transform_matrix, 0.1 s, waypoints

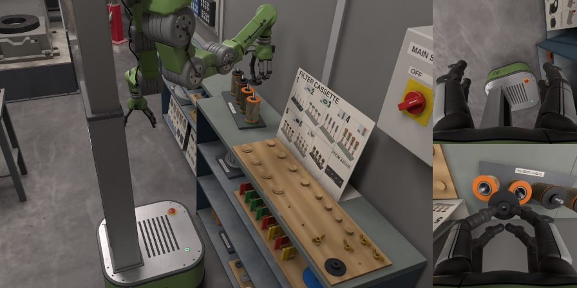R 534 74 952, 0 0 -100, 0 100 0, 20, tips 18 -19 147, 18 16 146, -18 7 144, -18 -9 144. L 74 433 606, 0 0 -100, 93 -36 0, 126, tips 18 74 147, 18 -74 147, -18 -74 147, -18 74 147. Base. Camera -184 -1226 1622, 31 76 -57, 93 -36 3
right matrix: -1.000 0.001 -0.001 0.534 0.001 1.000 -0.003 0.074 0.001 -0.003 -1.000 0.952; gripper: 0.020; thumb: 0.018 -0.019 0.147; index: 0.018 0.016 0.146; middle: -0.018 0.007 0.144; ring: -0.018 -0.009 0.144
left matrix: 0.363 0.932 0.003 0.074 0.932 -0.363 -0.004 0.433 -0.002 0.004 -1.000 0.606; gripper: 0.126; thumb: 0.018 0.074 0.147; index: 0.018 -0.074 0.147; middle: -0.018 -0.074 0.147; ring: -0.018 0.074 0.147
base: 0.000 0.000 0.000

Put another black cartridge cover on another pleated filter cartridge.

right matrix: -1.000 -0.012 0.002 0.533 -0.012 1.000 -0.004 0.079 -0.001 -0.004 -1.000 0.951; gripper: 0.004; thumb: 0.018 -0.015 0.146; index: 0.018 0.010 0.144; middle: -0.018 0.008 0.144
left matrix: 0.363 0.932 0.003 0.074 0.932 -0.363 -0.003 0.432 -0.002 0.004 -1.000 0.607
